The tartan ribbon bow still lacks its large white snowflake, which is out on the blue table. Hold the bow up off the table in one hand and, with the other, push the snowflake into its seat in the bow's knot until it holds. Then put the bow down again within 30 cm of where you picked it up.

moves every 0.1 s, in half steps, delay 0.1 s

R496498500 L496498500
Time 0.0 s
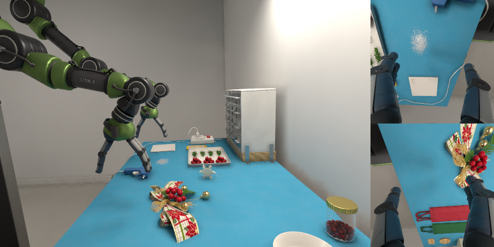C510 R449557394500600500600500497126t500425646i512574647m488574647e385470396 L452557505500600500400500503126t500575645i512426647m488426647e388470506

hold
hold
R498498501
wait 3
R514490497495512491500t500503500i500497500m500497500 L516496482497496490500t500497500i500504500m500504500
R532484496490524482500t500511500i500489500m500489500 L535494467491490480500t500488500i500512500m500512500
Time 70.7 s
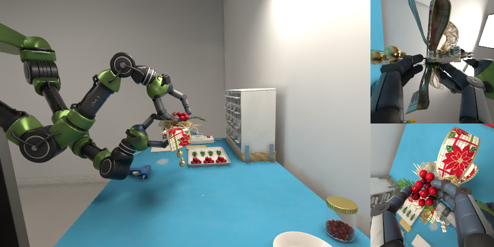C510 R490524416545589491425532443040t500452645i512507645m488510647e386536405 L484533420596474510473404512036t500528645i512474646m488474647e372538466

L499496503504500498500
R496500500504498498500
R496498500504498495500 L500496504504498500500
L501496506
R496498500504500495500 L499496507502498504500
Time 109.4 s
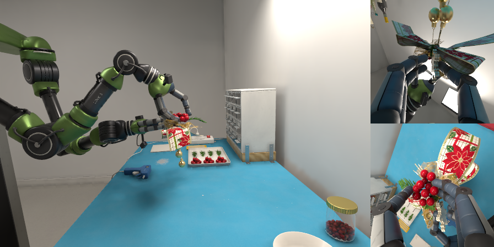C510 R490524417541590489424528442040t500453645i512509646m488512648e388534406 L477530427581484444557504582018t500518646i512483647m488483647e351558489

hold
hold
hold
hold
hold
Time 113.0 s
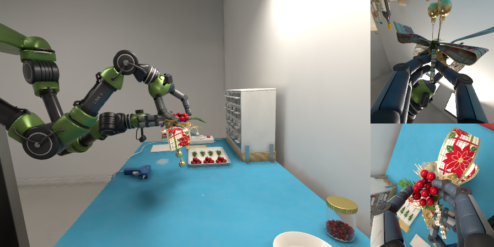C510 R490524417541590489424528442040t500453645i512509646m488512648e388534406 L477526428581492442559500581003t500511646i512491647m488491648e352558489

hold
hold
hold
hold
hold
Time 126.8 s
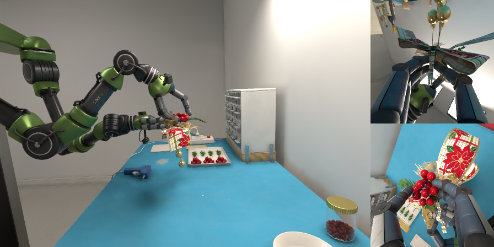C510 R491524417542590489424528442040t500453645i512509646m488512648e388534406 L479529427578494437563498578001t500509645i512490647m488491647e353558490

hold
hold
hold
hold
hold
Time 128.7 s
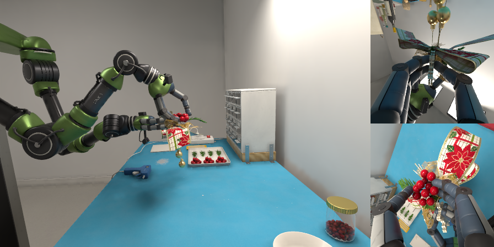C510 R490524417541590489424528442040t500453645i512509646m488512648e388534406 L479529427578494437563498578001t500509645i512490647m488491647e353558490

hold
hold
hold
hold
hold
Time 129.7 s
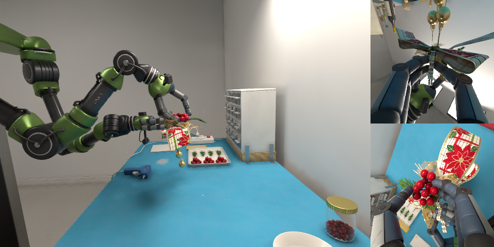C510 R490524417542590489424528442040t500453645i512509646m488512648e388534406 L479529427578494437563498578001t500509645i512490647m488491647e353558490

hold
hold
hold
hold
L498500501
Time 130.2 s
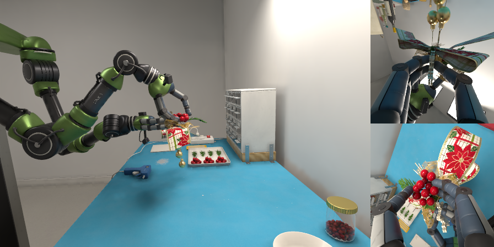C510 R490524417541590489424528442040t500453645i512509646m488512648e388534406 L479529427578494437563498578001t500509645i512490647m488491647e353558490

hold
L498502501
hold
L497502499
hold
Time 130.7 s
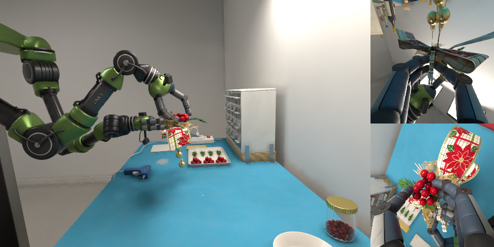C510 R491524417542590489424528442040t500453645i512509646m488512648e388534406 L479530427578494437563498578001t500509645i512490647m488491647e353558490

Rt500511499i500495498m500489495
Rt500512499i500494498m500488495
Rt500513499i500493497m500487495
hold
Rt500513499
hold
Lt500489495i500509496m500509496
Lt500501500i500501500m500501500
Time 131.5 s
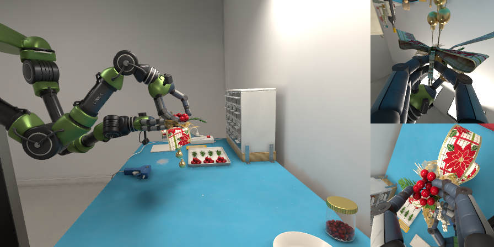C510 R491524417542590489424528442039t500454645i512508646m488513648e388534406 L479530427578494437563498578001t500509645i512490647m488491647e353558490

Lt500502500i500499500m500499500
Lt500503500i500497500m500497500
Rt500509500i500495499m500489496 Lt500503500i500496500m500496500
Lt500504500i500495500m500494500
Lt500504500i500497500m500496500
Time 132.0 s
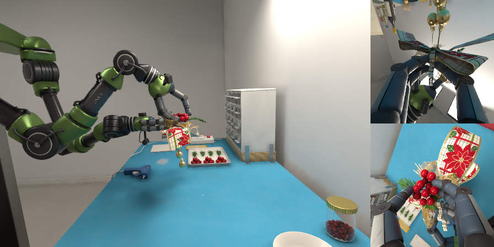C510 R491524417542590489424528442039t500454645i512509646m488513648e388534406 L479530427578494437563498578008t500513645i512487647m488489647e353558490

Ri500495498 Lt500504500
hold
hold
hold
hold
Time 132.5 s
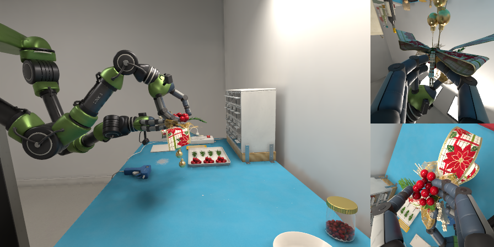C510 R490524417541590489424528442040t500453645i512508646m488512648e388534406 L479530427578494437563498578015t500517645i512484647m488485647e353558490

hold
Lt500499500
hold
L494498506
L489500508
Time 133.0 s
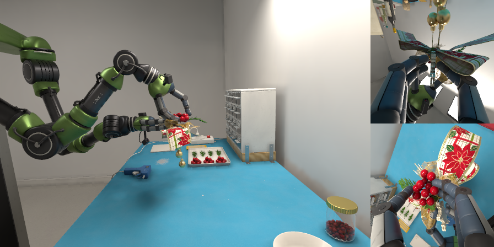C510 R490524417541590489424528442040t500453645i512508646m488512648e388534406 L479530427578494437563498578015t500517645i512484647m488485647e353558490

L478500519
L465502528
L443502542
L419504556
L419502553
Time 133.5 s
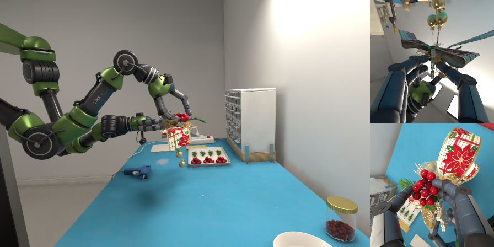C510 R491524417541590489424528442040t500453645i512508646m488512648e388534406 L476530430578494437563498578015t500516645i512484647m488485647e348560493

L443500538
L471498518
hold
L498500501502500499500
hold
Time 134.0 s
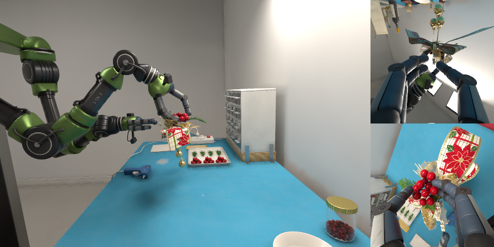C510 R490524417541590489424528442040t500453645i512508646m488512648e388534406 L464531438578494437563498578015t500516645i512484647m488485647e338563499

hold
hold
hold
L497498499
hold
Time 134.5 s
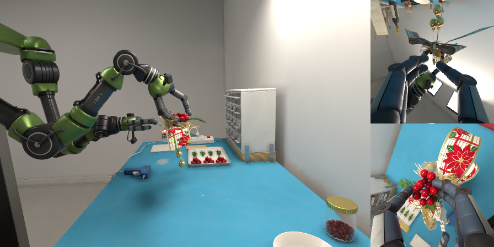C510 R490524417541590489424528442040t500453645i512508646m488512648e388534406 L464531438578494437563497578015t500516645i512484647m488485647e338563499

Ri500496498m500490496 Lt500503500i500497499m500497499
Rt500508500i500497499m500491497 L494500501509494491500t500512500i500489499m500488499
Rt500506500i500498499m500492497 L488500502518488483500i500488500m500488500
R496498497 L485502501526484477500
R495498496503500501500t500505500i500499499m500493497 L483500502531482474500
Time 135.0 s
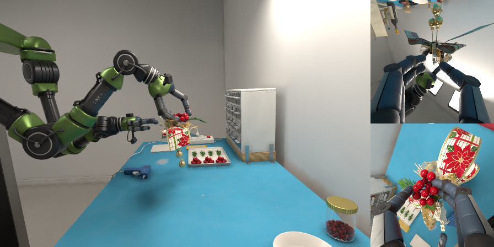C510 R490524417541590489424528442040t500453645i512508646m488512648e388534406 L464531438579494439560492579031t500525645i512477646m488477646e338563499

R496498493 L483500502533482473500
R498498492504498500500 L483500502533482473500
R498498492 L485500501533482473500
R498498492 L488500502534480475500
R496498493502500499500 L487500500536480474500
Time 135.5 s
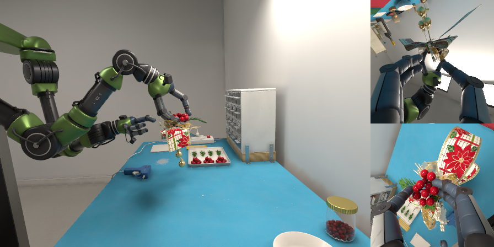C510 R490524416541591491424529442040t500453645i512509646m488512648e388534404 L461532439585492448546465581039t500528645i512473647m488473647e335564499

R496498493502500499500 L487500500537480475500
R497498495 L490502494535482476500
R498498496502500499500 L492502489536482478500
L495502482537480480500
L496502480537480480500
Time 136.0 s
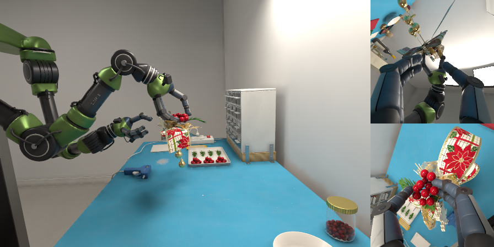C510 R490524414542591492424530442040t500453645i512509646m488512648e388535403 L459532438589489456530441575039t500528645i512472647m488473647e335563499

L497502479537480480500
L499502478538480482500
L499504478538480482500
L502502478539478483500
L503502476539480483500
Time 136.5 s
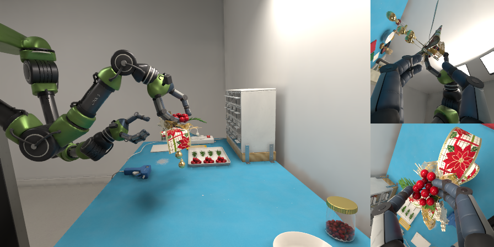C510 R490524414542590492424530442040t500453645i512509646m488512648e388535403 L459533434594487467509419558039t500528645i512472647m488473647e338563495

L504502477540480485500
L505502477540480485500
L505502477539478488500
L509502470534476488500
L514502463531472490500
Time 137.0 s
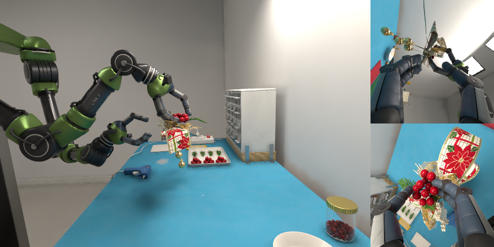C510 R490524414542590492424530442040t500453645i512509646m488512648e388535403 L461534429596484477493406533039t500528645i512472647m488473647e342561491

L524504448520466491500
L536504437511462492500
L555498443502458492500
L572492456502456495500
L575484480501466497500
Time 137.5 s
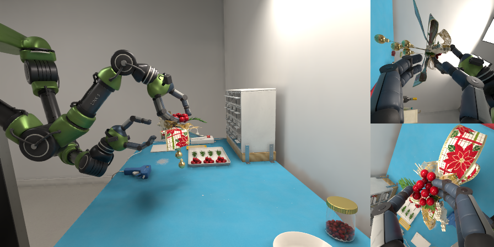C510 R490524414542590492424530442040t500453645i512509646m488512648e388535403 L465535421598480495482403518039t500528645i512472647m488473647e353554478

L569482497
L556486506
L544488510
L527492508
L514494504
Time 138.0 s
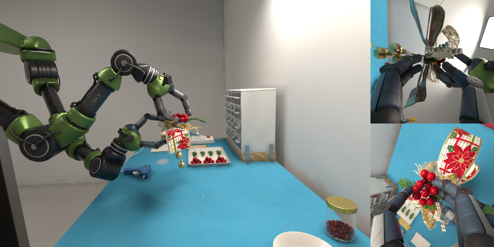C510 R490524414542590492424530442040t500453645i512509646m488512648e388535403 L480532418597478512477404513039t500528645i512472647m488473647e368541466

hold
hold
hold
hold
hold
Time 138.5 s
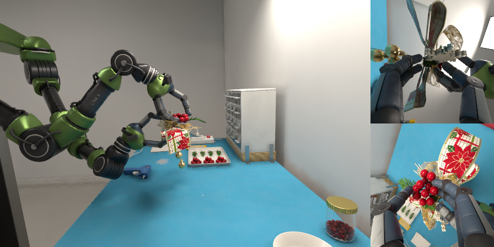C510 R490524414542590493424530442040t500453645i512509646m488512648e388535403 L482532418597479512477404513039t500528645i512472647m488473647e369540465

hold
R497496504
hold
hold
hold
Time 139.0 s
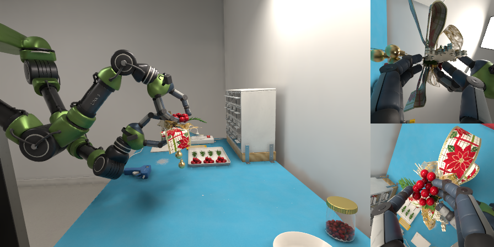C510 R490524414542590493424530442040t500453645i512509646m488512648e388535403 L482532418597479512477404513039t500528645i512472647m488473647e369540465

hold
hold
hold
hold
hold
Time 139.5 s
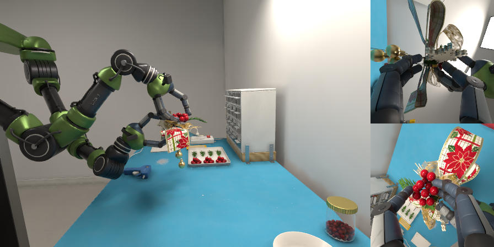C510 R490524414542590493424530442040t500453645i512509646m488512648e388535403 L482532418597479512477404513039t500528645i512472647m488473647e369540465

hold
hold
hold
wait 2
R498498501502500499500 L499496503
R498498501504500498500 L502494504502500499500
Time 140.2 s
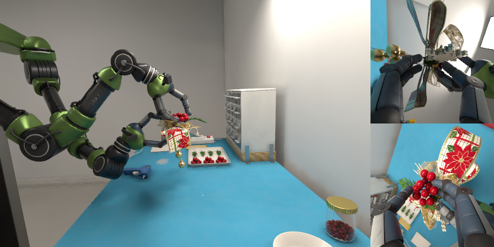C510 R490524414542590493424530442040t500453645i512509646m488512648e388535403 L482532418597479512477404513039t500528645i512472647m488473647e369540465

L505494504503500496500
R497500499505498497500 L505496504
L504496507503500496500
R496498500504498495500 L503498505
hold
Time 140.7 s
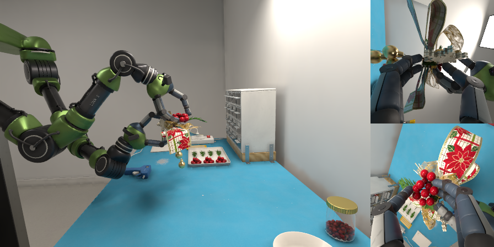C510 R490524414543590495425533443040t500453645i512509646m488512648e387536402 L483531418597477512476404512039t500528645i512472647m488473647e370539465

hold
L497498504
R498498501
hold
hold
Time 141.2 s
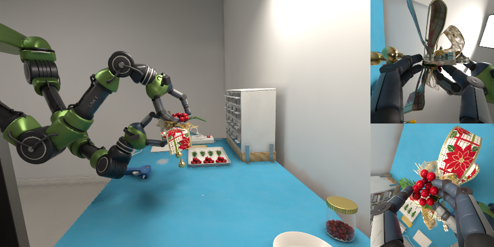C510 R490524414544590496426535443040t500453645i512509646m488512648e387536402 L484531419596476512475404512039t500528645i512472647m488473647e371539465

hold
hold
L497496504
hold
hold
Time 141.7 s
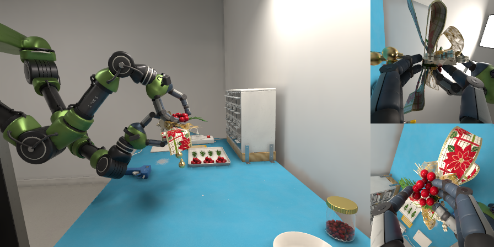C510 R490524414544590496426535443040t500453645i512509646m488512648e387536402 L484531419596477512475404512039t500528645i512472647m488473647e371539465

L497498504
hold
hold
hold
hold
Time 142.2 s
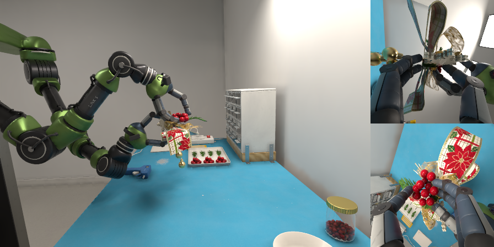C510 R490524414544590496426535443040t500453645i512509646m488512648e387536402 L484531419597477512475404512039t500528645i512472647m488472647e371539465

hold
hold
hold
hold
hold
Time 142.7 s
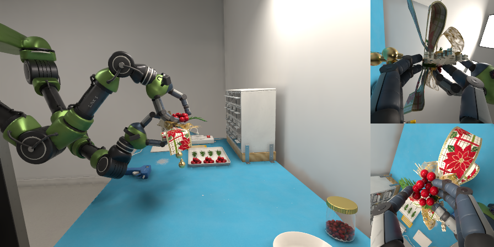C510 R490524414544590496426535443040t500453645i512509646m488512648e387536402 L484531419597477512475404512039t500528645i512472647m488472647e371539465

hold
hold
hold
L496498502
L496500502
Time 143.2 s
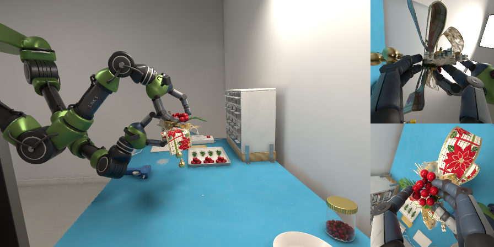C510 R490524414544590496426535443040t500453645i512509646m488512648e387536402 L484531419597477512475404512039t500528645i512472647m488472647e371539465

hold
hold
hold
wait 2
Lt500496500i500504500m500505500
Li500505500
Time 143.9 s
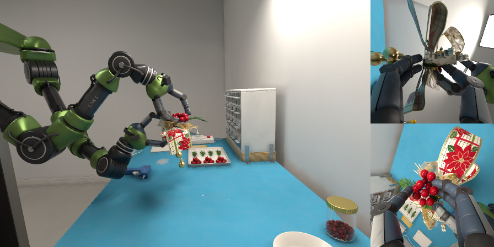C510 R490524414544590496426535443040t500453645i512509646m488512648e387536402 L484531419596477512475404512039t500528645i512473647m488472647e371539465

Lt500496500i500505500m500505500
Lt500495500i500505500m500500499
Lt500501500i500505500m500500499
Lt500499500i500501500m500502500
Lt500496499i500504499m500505499
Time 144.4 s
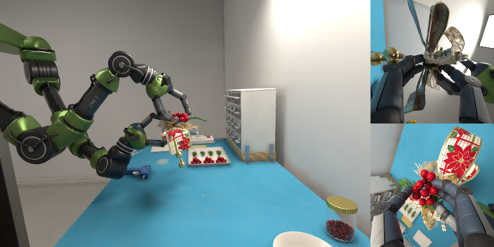C510 R490524414544590496426535443040t500453645i512509646m488512648e387536402 L483532419597477512475404512032t500525646i512478647m488475646e371539465

Lt500492498i500506498m500508499
Lt500492498
Lt500492498i500506498m500507498
Li500506498m500507498
hold
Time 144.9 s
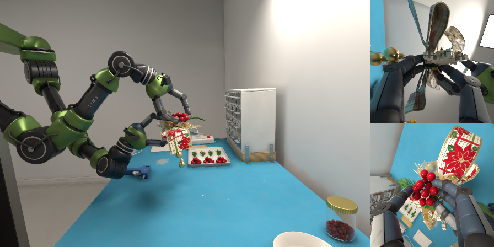C510 R490524414544589496426535443041t500453645i512509646m488512648e387536402 L484532419597477512475404511029t500523645i512478647m488476647e371539465

hold
hold
hold
hold
hold
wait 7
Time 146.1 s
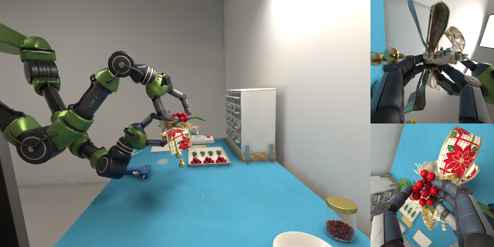C510 R490524414545589496426535443041t500453645i512509646m488512648e387536402 L484532419597477512475404511028t500523645i512478647m488477646e371539465

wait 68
Lt500494498
Lt500498499i500502499m500503499
Lt500502500i500498500m500499500
Lt500503500i500497500m500498500
Lt500503500i500497500
Li500497500
Lt500502501i500499500
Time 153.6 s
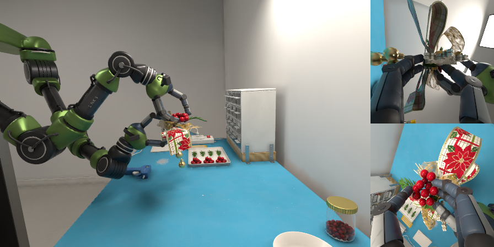C510 R490524414544590496426535443041t500453645i512509646m488512648e387536402 L483531419597477512475404512033t500525645i512476647m488474647e371539465

hold
Lt500500501
Lt500499500
hold
hold
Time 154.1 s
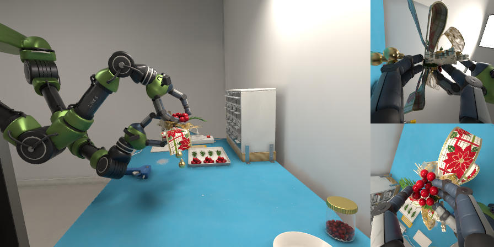C510 R490524414544590496426535443040t500453645i512509646m488512648e387536402 L483531419596476512475404512036t500527646i512474647m488474647e371539465

L499498503499500498500
L499498503500500496500
L500498500499500494500m500501500
L500498500t500500499
L500496500500500496500
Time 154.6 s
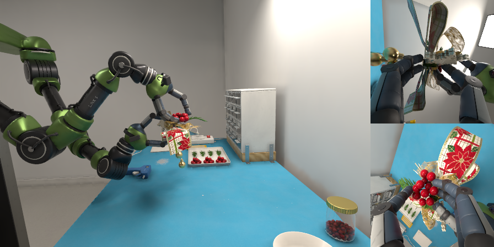C510 R490524414544590496426535443041t500453645i512509646m488512648e387536402 L484532419596475512473404512035t500527646i512474647m488474647e372538465

hold
hold
hold
Lt500500501
hold
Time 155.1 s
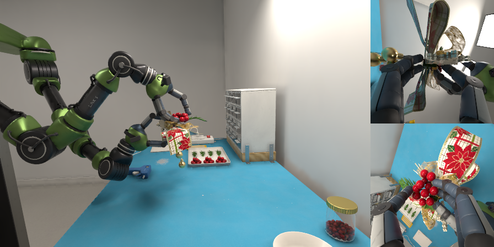C510 R490524414544589496426535443041t500453645i512509646m488512648e387536402 L484531419596473512472405512035t500526645i512474647m488475647e373536464

hold
hold
hold
Lt500495500i500505500m500505500
hold
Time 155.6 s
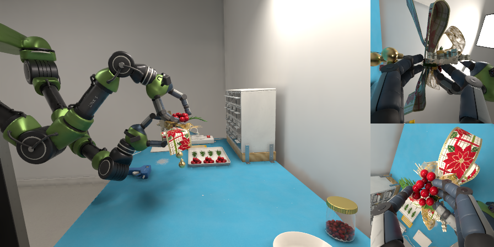C510 R490524414544590496426535443041t500453645i512509646m488512648e387536402 L484531419596473512472405512035t500526646i512474647m488474647e373536464

Lt500494500i500505500m500501500
Lt500497499i500502499m500503499
Lt500491497i500507498m500508498
Lt500486494i500512496m500513496
Lt500482493i500515495m500516495
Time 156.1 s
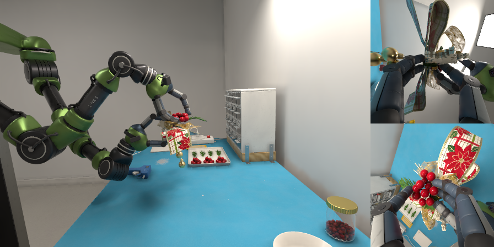C510 R490524414544590496426535443041t500453645i512509646m488512648e387536402 L484531419596473512472405512030t500523646i512477647m488475647e373536464

Li500514496
hold
hold
hold
hold
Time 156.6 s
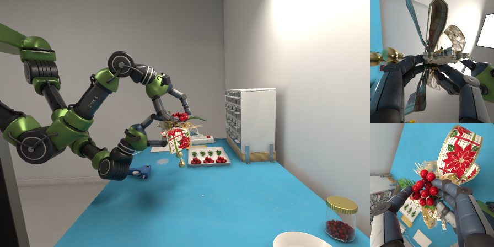C510 R490524414545589496426535443041t500453645i512509646m488512648e386536402 L484531419596473512472405512025t500520644i512478646m488477646e373536464

Lt500486495i500512496m500513496
Lt500494498i500506498m500507498
Lt500503500i500499500m500499500
Lt500506501i500497500m500498500
Lt500506501i500497500m500498500
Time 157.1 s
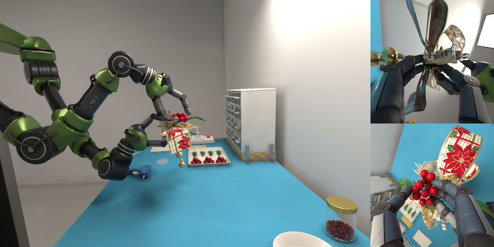C510 R490524414545589496426535443041t500453645i512509646m488512648e386536402 L484531418596473512472405512028t500522645i512477646m488477646e373536464

Lt500505501i500497500m500498500
Li500499500
hold
Lm500501500
Lm500501500
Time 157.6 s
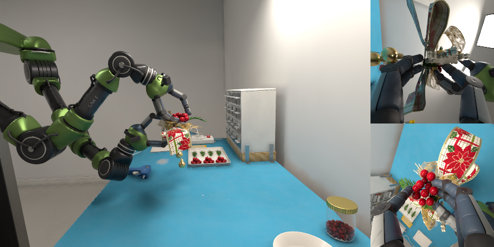C510 R490524414544590496426535443041t500453645i512509646m488512648e387536402 L484531419596473512472405512037t500528646i512474647m488474646e373536464

Lt500499500
hold
Lt500495500i500504500m500504500
Lt500494500i500505500m500505500
Lm500500501
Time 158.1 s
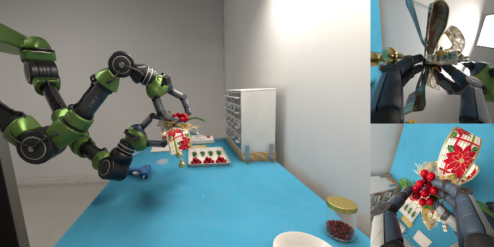C510 R490524414544590496426535443041t500453645i512509646m488512648e387536402 L484531419596473512472405512034t500527646i512476647m488475647e373536464

Lt500494500i500501500m500499500
Lt500495498i500504499m500504499
Lt500490497i500508498m500509498
Lt500485494i500513496m500514496
Lt500485494i500513496m500514496
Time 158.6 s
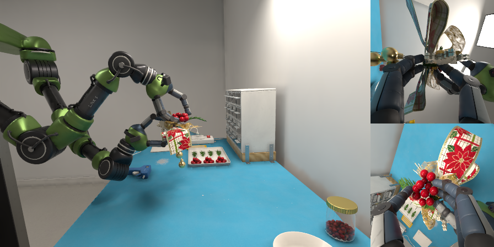C510 R490524414544589496426535443041t500453645i512509646m488512648e387536402 L484531419596473512472405512028t500521645i512477647m488476647e373536464

Li500513496m500513496
hold
hold
hold
L496498502501500502500
L496496502503500505500
